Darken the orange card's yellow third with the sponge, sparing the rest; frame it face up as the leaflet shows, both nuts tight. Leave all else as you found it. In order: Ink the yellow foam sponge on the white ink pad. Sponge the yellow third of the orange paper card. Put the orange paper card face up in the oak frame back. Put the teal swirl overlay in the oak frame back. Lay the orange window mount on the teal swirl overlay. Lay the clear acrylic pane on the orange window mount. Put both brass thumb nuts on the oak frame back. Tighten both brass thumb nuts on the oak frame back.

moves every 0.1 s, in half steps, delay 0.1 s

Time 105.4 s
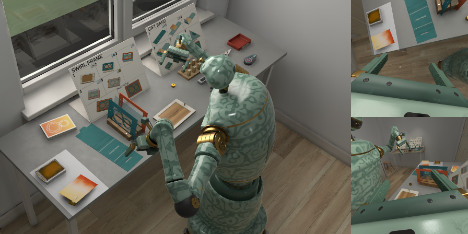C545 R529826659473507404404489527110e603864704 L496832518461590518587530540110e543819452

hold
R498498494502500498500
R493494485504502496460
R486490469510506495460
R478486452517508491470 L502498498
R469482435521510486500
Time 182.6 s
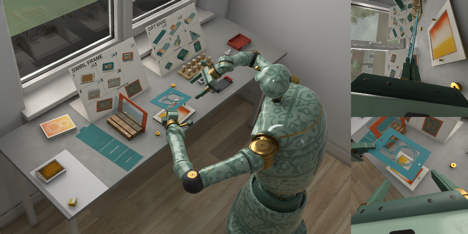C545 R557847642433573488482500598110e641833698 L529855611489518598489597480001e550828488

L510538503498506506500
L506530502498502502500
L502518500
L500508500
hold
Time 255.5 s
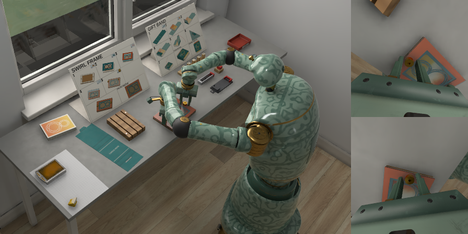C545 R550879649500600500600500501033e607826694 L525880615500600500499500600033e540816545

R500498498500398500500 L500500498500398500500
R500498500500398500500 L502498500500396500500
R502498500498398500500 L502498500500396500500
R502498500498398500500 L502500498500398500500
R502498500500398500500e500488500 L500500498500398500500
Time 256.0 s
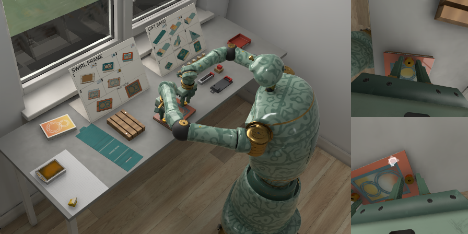C545 R551879649501600500556500583033e607820694 L525880615499600500417500556033e540820544

R500498498500398502500 L500498500500398500500
R500498498498404500500 L502498500500406500500
R500498500500440500500 L502498500500440500500
R502498500500486500479 L502500498500486500479
R502498500500542500500 L500500500500542500500
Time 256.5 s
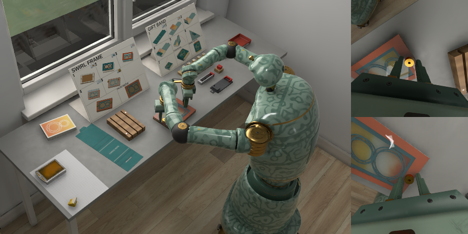C545 R550879649500600500485500599033e606817694 L525880615500600500401500485030e540823544

R500500500500586500500 L500498500500586500500
R500500500500604500500 L500498498500604500500
R502500500502608500500 L502498498500608500500
R502500500502608500500 L502498500500606500500
R502500500502606500500 L500498500500606500500
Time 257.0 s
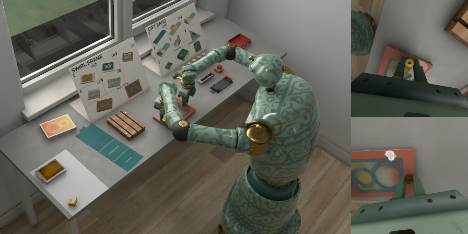C545 R550879649500600500563500578021e607822694 L525880615500600500422500563022e540819544

R502500500502606500500 L500498500500606500500
R502500500502606500500 L500498498500606500500
R502500500502606500500 L500498498500606500500
R502500500500608500500 L500498498500606500500
R502500500500606500500 L500498498502606500500
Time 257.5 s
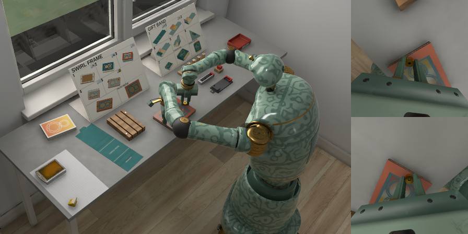C545 R550879649500600500599500489020e607828694 L525881615500600499511501599022e540815545

R502500500500606500500 L500498498502608500500
R502500500500606500500e500532494 L500498500500608502500
R502500500502608500500 L500498500502606502500
R502500500502606500500 L500498498502606500500
R502500500500598500500 L500498498500600500500
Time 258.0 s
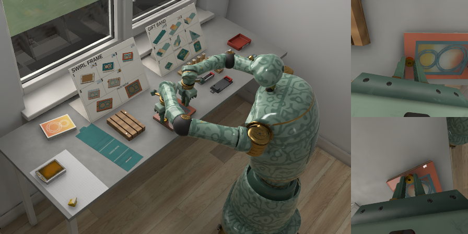C545 R550879649500600500544500410020e607835692 L525881615500600500590500544022e541811545

R502500500500562500500 L500498500500560500500
L500498500500522500500
hold
R502498500500500500500
hold
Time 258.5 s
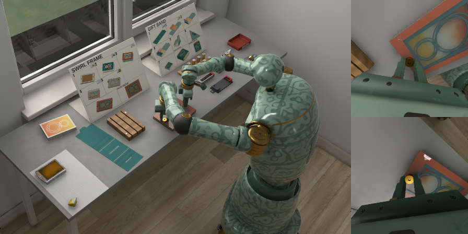C545 R550879649500600500508500400020e608837692 L525881615500600500600500507022e541811546

R502498500500498500513 L500498498500496500511
R500498500500486500500 L500498498500486500500
R500498500500468500500 L502498500500470500500
R502498500500438500500 L502498500500438500500
R502500500500412500500 L502498500500412500500
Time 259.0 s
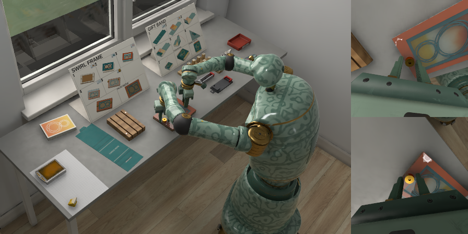C545 R550879649500600500533500406033e608835692 L525880615500600500594500533033e541811546

R500498500500402500500 L502498498500400500500
R500498500500400500500 L502500498500398500500
R502498498500398500500 L500500500500398500500
R502498498500398500500 L502498500500398500500
R502498500500398500500 L502498498500398500500
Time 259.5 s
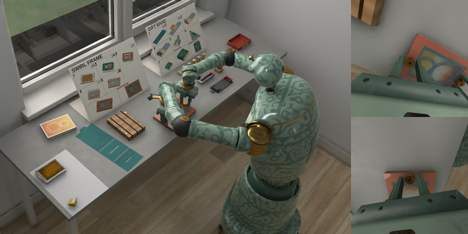C545 R550880649500600500596500472033e607828694 L525881615500600500528500596033e540814545

R502498500500398500500e500484502 L502498498500398500500
R502498500500398500500 L500500500500398500500
R500498500500398500500 L500500500500398500500
R500500500500398500500 L502498500500398500500
R500498498500398500500 L502500498500398500500
